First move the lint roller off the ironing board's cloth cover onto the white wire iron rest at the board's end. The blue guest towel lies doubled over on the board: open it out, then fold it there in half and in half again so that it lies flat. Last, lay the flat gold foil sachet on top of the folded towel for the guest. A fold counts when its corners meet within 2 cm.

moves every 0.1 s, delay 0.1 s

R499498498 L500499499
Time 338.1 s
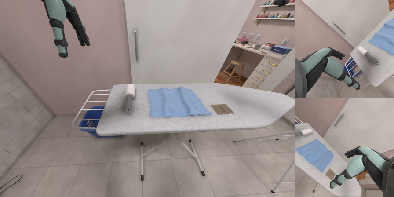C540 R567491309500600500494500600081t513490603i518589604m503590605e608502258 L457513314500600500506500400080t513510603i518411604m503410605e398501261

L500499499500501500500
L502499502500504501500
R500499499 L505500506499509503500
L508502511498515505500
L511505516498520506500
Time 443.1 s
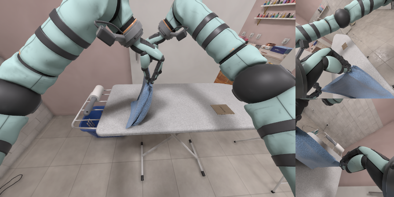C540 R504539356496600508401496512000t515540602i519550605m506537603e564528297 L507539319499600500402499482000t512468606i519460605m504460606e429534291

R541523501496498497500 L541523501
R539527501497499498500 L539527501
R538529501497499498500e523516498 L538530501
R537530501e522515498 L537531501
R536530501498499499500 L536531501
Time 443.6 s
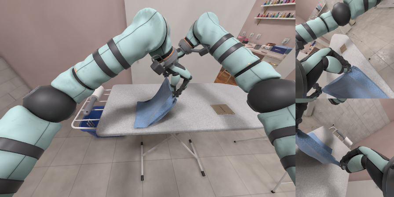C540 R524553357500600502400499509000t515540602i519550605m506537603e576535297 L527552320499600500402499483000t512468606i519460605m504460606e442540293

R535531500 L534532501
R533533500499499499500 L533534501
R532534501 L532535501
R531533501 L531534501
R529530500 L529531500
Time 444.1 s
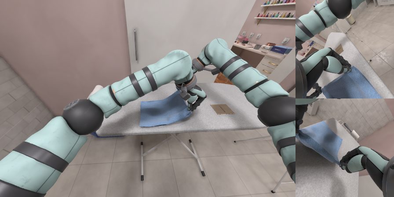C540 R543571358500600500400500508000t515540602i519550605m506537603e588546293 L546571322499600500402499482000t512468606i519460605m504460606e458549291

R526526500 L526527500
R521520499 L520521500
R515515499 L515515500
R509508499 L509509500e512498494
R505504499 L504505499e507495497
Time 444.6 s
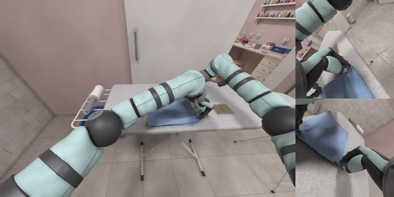C540 R556584359500600500400500508000t515540602i519550605m506537603e594553290 L558584322499600500402499482000t512468606i519460605m504460606e471554287

R502500499 L501500499e504497498
hold
hold
hold
R499498498
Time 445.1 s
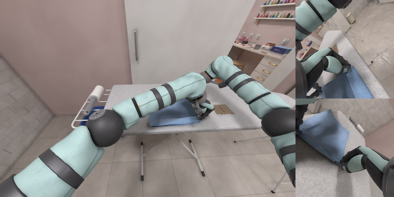C540 R557586359500600500400500508000t515540602i519550605m506537603e594554290 L559586323500600500402500482000t512468606i519460605m504460606e472553286

hold
R498497498 L497498498
R497497498
hold
hold
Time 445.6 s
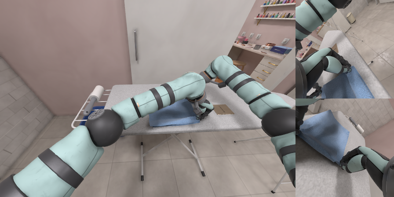C540 R556585359501600500400501508000t515540602i519550605m506537603e594554290 L558586323500600500402500482000t512468606i519460605m504460606e471553287

hold
hold
hold
hold
Rt501516491i498487495m499496498 Lt504470486i497517491m500509495
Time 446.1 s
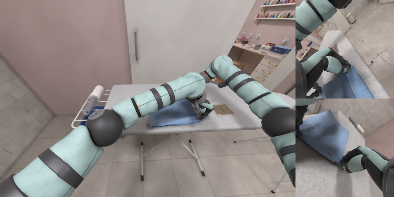C540 R556585359501600500400501508000t515540602i519550605m506537603e594554290 L558586323500600500402500482000t512468606i519460605m504460606e471553287

Rt500505497i498495498m498503501 Lt502483493i498506497m499500498
Rt498488501i499505500m498515502 Lt501503498i500489501m499485501
Rt498480503i500510501m498523504 Lt501513499i500481500m501482500
Rt498477503i500511501m499519502 Lt501516499i500481499m501483499
Rt499487501i500506500 Lt500512500i500488500m501491499
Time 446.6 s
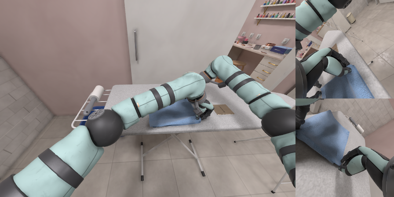C540 R556585359501600500400501508015t513527604i518556605m504554606e594554290 L558586323500600500402500482014t513474604i518447605m503446606e471553287

Rt500495500 Lt500505500i500496500m500497500
Lt500501500
hold
hold
Ri500500501
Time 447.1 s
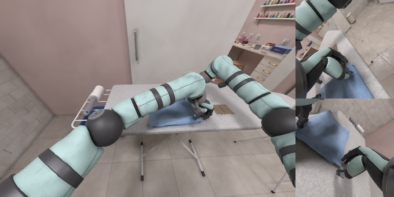C540 R556585359501600500400500508029t513518604i518560605m503559605e594554290 L558586323500600500402500482029t513482604i518440605m504440605e471553287

hold
hold
R499496499 L499496498
R500492499 L499492498e502492500
R501486499 L500487498e503486500
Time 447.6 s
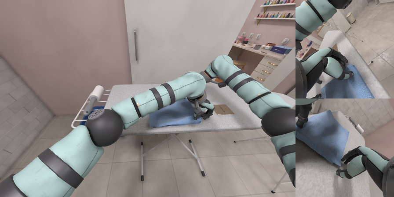C540 R556584359501600500400501508029t513518604i518560606m503559605e594553290 L559584322500600500402500482029t513482604i518440605m504440605e471552287

R501482499 L501482498
R501480499 L501479498
R502480499 L501480497
R501485498 L501486497
R500491498 L500491498
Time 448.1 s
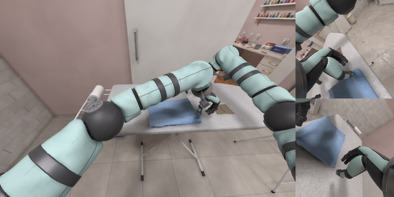C540 R558575360500600500400500508029t513518604i518560606m503559605e593549291 L560576322500600500402500482029t513482604i518440605m504440605e473546286

hold
Le501496499
hold
hold
hold
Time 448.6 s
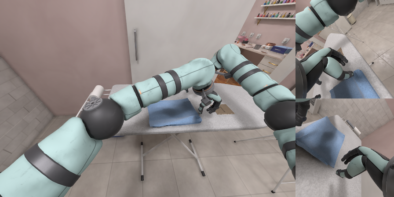C540 R558574360501600500400501508029t513518604i518560606m503559605e593548291 L560575322500600500402500482029t513482604i518440605m504440605e473543286

Ri500501500
Rt500495501i499507501m500494496
Rt500485501i498517501m501484485
Rt500477500i496524499m501478468
Rt501476498i496522497m501486467
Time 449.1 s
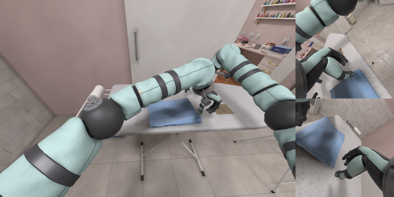C540 R558574360501600500400501508042t512505606i516576607m504543589e593548291 L560575322500600500402500482029t513482604i518440605m504440605e473543286

Rt500484498i497513497m501495477
Rm501498490
Rm500499494
hold
R500498498500501500500 L497498499
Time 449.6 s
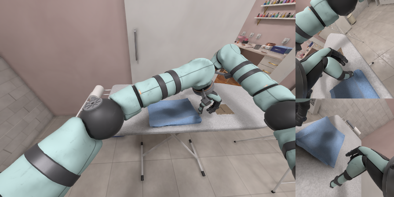C540 R558574360501600500400501508060t513490603i513589604m505536564e593548291 L560575322500600500402500482029t513482604i518440605m504440605e473543286

R501497497500502500500 L494498500
R504497496500505500500t500501500i500499500 L489497502
R508496494500510500500 L481496505500499500500
R512495492500513500500t500502501i499499501 L475494508
R514494491500515500500t500501501 L471493509
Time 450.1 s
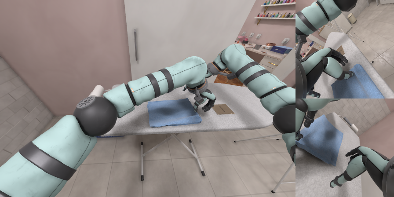C540 R561574358500600500402500519059t512491603i513588604m505537563e597548289 L554574324500600500402500481029t513482604i518440605m504440605e469544288

R515494490500517500500t500502501i500498501 L468493510
R516494490500518500500 L467493511
R516494490500518501500t500502501i500499501 L467493511
R516494490500517501500e518493481 L467493511
R516494490500517500500i500498501 L467494512500499500500
